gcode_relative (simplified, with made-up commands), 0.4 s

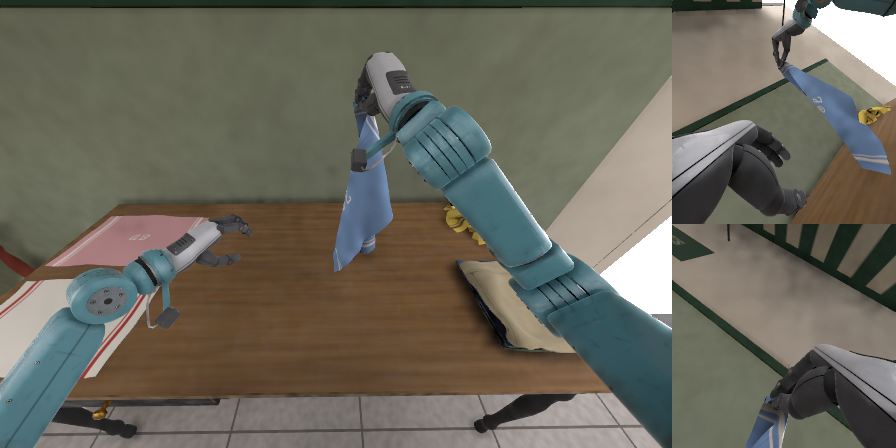R 603 -48 1301, 87 24 -43, 41 11 90, 0, tips 13 42 124, 21 48 125, 5 53 123. L 502 212 1031, 58 -40 -71, -58 40 -71, 45, tips 15 -17 124, 21 -77 125, 4 -77 125. Base. Head 0 40. Camera 148 0 1388, 77 0 -64, 0 -100 0

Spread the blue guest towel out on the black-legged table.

T2 G91 G1 X0.0 Y0.0 Z0.0 A0.0 B0.0 C0.0 S44.8
